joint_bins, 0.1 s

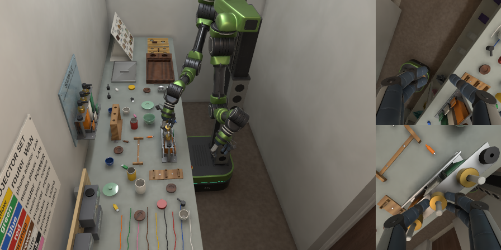R joints -66 42 61 -9 -67 -166, 370 398 162, -3 -4 -100, -60 -79 5, 28, tips 0 -25 146, 12 20 147, -12 20 147. L joints 94 14 118 40 -110 132, 118 658 217, 0 0 -100, 91 42 0, 42, tips 0 30 146, 12 -29 146, -12 -29 147. Torso joints 705. Base. Camera 455 1545 1288, -13 -71 -69, -99 11 7

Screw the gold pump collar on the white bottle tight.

124 130 124 103 120 168 21 128 138 123 128 121 125 128 121 125 128 128 128 128 128 128 84 128 128 128 128 128 128 128 128 128 128 128 128 128
